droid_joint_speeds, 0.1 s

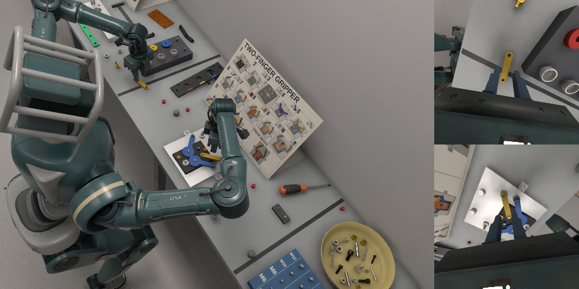R joints 111 35 -107 100 -73 83 -73, 459 -140 905, 0 0 -100, -72 -70 0, 22. L joints 115 63 -121 112 -83 79 -30, 416 304 844, 0 0 -100, 96 26 0, 28. Torso joints 279. Base. Camera -42 -629 1995, 39 38 -84, 81 -57 13

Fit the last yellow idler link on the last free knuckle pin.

[0.00, 0.00, 0.00, -0.01, 0.00, 0.00, 0.00, 0.80, -0.14, -0.04, -0.04, -0.01, -0.10, -0.15, 0.05, 0.75, 0.000, 0.000, 0.000, 0.00]
